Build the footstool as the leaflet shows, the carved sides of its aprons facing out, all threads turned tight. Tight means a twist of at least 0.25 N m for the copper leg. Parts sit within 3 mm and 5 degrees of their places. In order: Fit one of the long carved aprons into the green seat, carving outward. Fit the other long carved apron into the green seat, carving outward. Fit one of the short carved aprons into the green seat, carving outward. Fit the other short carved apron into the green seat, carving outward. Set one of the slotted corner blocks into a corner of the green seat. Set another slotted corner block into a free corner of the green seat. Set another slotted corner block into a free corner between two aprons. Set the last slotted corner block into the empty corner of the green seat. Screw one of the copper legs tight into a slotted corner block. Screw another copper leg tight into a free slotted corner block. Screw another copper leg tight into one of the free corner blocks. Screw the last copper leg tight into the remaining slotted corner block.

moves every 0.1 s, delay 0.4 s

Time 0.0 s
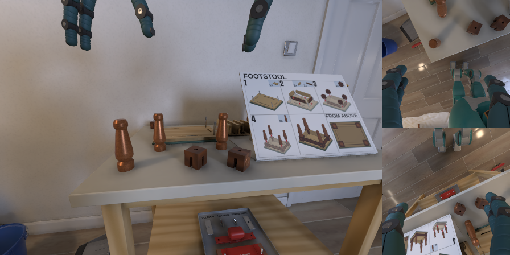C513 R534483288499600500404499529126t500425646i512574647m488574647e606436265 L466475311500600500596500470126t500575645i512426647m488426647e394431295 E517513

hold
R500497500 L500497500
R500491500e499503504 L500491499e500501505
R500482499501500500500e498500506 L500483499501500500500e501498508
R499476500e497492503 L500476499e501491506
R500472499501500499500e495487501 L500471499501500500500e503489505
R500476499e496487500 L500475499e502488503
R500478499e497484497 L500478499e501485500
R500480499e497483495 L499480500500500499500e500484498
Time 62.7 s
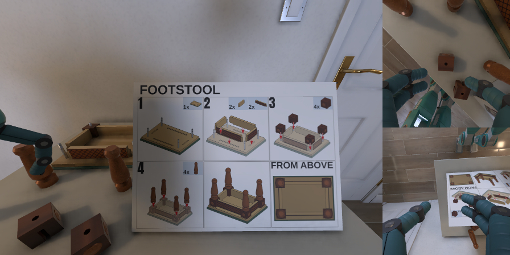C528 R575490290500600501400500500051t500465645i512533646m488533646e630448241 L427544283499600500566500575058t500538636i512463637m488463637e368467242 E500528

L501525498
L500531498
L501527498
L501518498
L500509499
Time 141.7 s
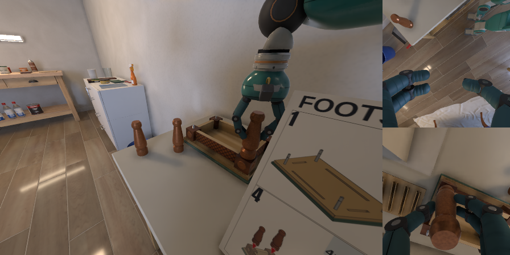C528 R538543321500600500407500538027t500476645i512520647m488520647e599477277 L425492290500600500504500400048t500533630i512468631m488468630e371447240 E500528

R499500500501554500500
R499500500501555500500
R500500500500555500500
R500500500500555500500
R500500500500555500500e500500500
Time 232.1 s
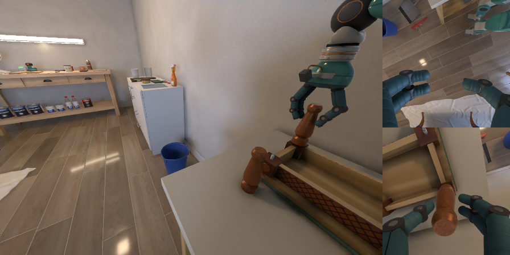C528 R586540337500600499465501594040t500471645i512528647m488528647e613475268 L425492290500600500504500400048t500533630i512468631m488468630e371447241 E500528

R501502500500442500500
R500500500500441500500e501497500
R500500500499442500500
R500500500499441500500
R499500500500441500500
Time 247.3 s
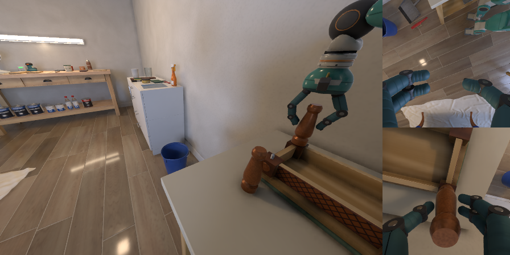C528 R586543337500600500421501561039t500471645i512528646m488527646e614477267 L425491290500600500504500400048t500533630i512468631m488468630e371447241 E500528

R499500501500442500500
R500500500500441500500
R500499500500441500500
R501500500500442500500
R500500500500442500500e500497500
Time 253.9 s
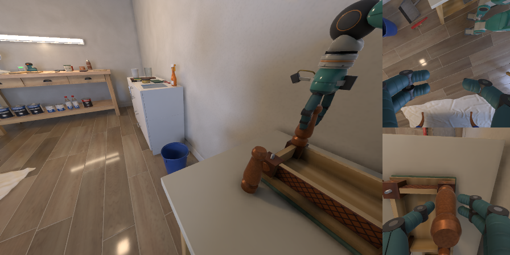C528 R586543337500600500576500565038t500472645i512527646m488527646e614478267 L425491290499600500504500400048t500533630i512468631m488468630e371447241 E500528

R500500500500442500500
R500499501500443500500
R500501500499443500500
R500500500499443500500e500497501
R500500500500443500500
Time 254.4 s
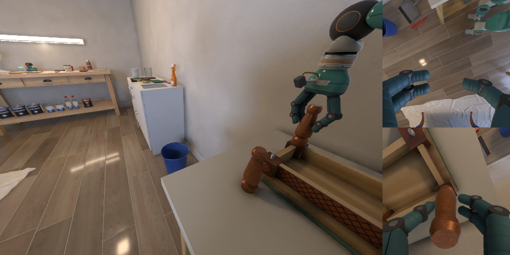C528 R586543337500600500481500598039t500471645i512527646m488527646e614478267 L425492290500600500504500400048t500533630i512468631m488468630e371447241 E500528

R500500500500443500500
R501499500500443500500
R500500500500447500500
R500501500500466500500
Re499497500
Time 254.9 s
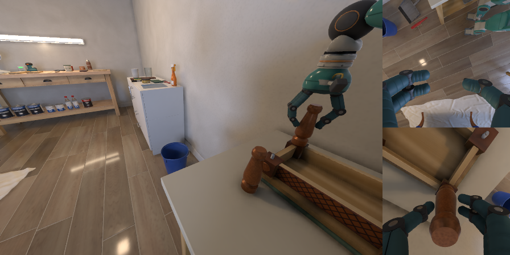C528 R586543337500600500405500532039t500471645i512528646m488528646e614477268 L425491290500600500504500400048t500533630i512468631m488468630e371447241 E500528

R500500500500498500500
hold
hold
hold
hold
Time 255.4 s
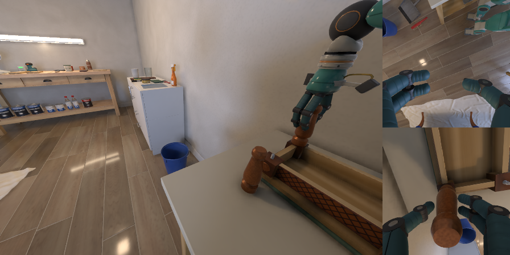C528 R586543337500600500408500461039t500471645i512528646m488528646e614477267 L425491290499600500504500400048t500533630i512468631m488468630e371447241 E500528

Rt500504500i500496500m500495500
hold
R500500500500501500500t500504500i500496500
Rt500504500i500496500m500495500
Rt500499500i500496500
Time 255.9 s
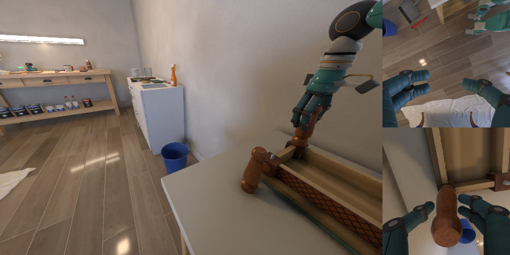C528 R586543337500600500408500461039t500472645i512527646m488527646e614476267 L425492290500600500504500400048t500533630i512468631m488468630e371447241 E500528

Rt500501500i500501500m500500501
R500500500500501500500t500512496i500492497m500492497
R500500500500503500500t500525490i500483494m500483493
R500500500500512500500t500532484i500476490m500476489
R500500500500524500500i500477491
R500500500500537500500i500476491m500476490
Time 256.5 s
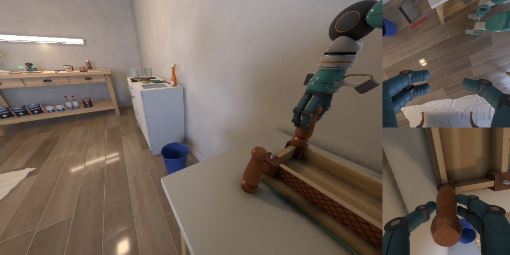C528 R586543337500600500408500462031t500474645i512523647m488522647e614476267 L425492290500600500504500400048t500533630i512468631m488468630e371447241 E500528

R499499500500547500500
R499500500500551500500
R499500500500552500500e500498501
R499499501501552500500
R499500501501552500500
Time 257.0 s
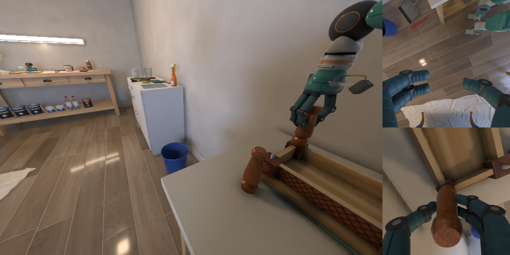C528 R586543337500600500400500495026t500478644i512522646m488520646e614477267 L425492290500600500504500400048t500533630i512468631m488468630e371447241 E500528

R499500501500552500500
R499500501500552500500
R499501502500553500500
R499501502501552500500e499499500
R499502502501552499500
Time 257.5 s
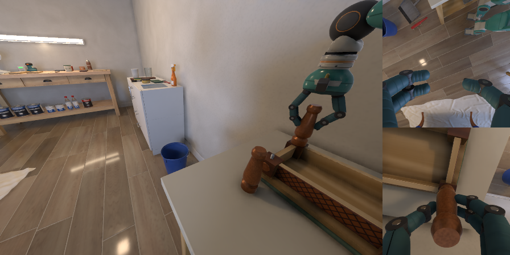C528 R586543337500600500438500578026t500478644i512521646m488520646e614477267 L425491290499600500504500400048t500533630i512468631m488468630e371447241 E500528

R499502502500551499500
R500502502500546500500
R500502502501539500500
R500502502501536500500
R500502502501536500500e500499501
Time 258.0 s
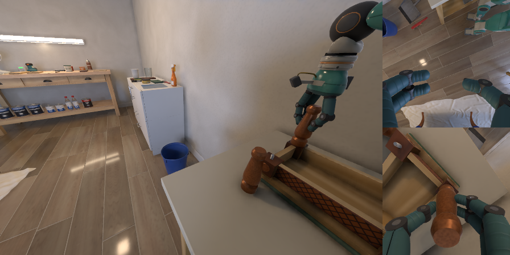C528 R586544337500600500529500596026t500478644i512521646m488520646e614478267 L425492290500600500504500400048t500533630i512468631m488468630e371447241 E500528

R500502503500536500500
R500502503500535500500
R501502502500535499500
R501502502501533499500
R501502502501522500500
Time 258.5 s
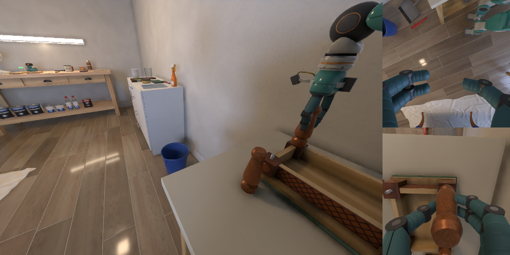C528 R586544337499600500586501551026t500478644i512521646m488520646e614479267 L425492290500600500504500400048t500533630i512468631m488468630e371447241 E500528

hold
hold
hold
R501502502500510500500
R501502502500517500500
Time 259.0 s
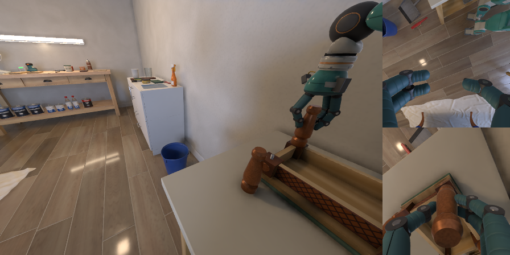C528 R586544337499600500600501498025t500478644i512521646m488520646e614479267 L425492290500600500504500400048t500533630i512468631m488468630e371447241 E500528

R501502502500514500500
hold
hold
R501502501500499500500t500523490i500483494m500481493
R501501501500497500500t500508497i500494498m500493498
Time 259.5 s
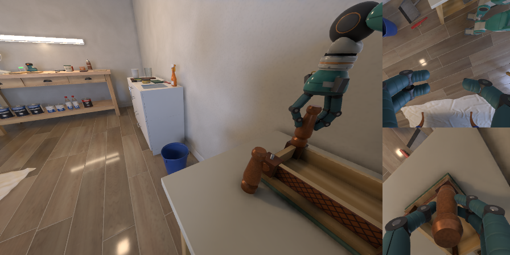C528 R586544337499600500599501485025t500478644i512521645m488521646e614479267 L425492290500600500504500400048t500533630i512468631m488468630e371447241 E500528

R501500501500496500500t500499500i500501500m500501500
R501500501500495500500t500498500i500502500m500502500
Rt500498500i500503500m500503500
R501500501t500497500i500504500m500504500
Rt500490500i500510500m500511500
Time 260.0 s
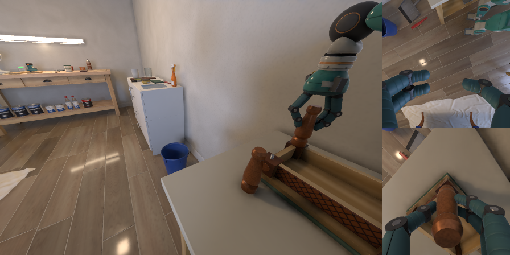C528 R586544337499600500599501484026t500478644i512521646m488521646e614480267 L425492290500600500504500400048t500533630i512468631m488468630e371447241 E500528

Rt500489501i500509501
Rt500494501
Rm500502500
R500496500
R500488500i500501500
